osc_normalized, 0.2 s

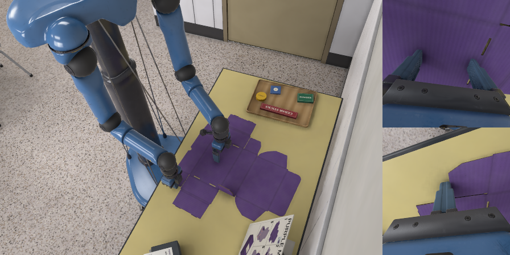R 382 -190 772, 0 0 -100, -20 98 0, 0. L 439 85 775, 0 0 -100, -19 98 0, 94. Base. Camera 1016 -550 2189, -45 37 -81, 74 67 -11

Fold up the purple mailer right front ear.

[-0.001, 0.004, 0.037, 0.000, 0.000, 0.000, 1.00, 0.000, 0.000, 0.000, 0.000, 0.000, 0.000, -1.00, 0.000, 0.000, 0.000]
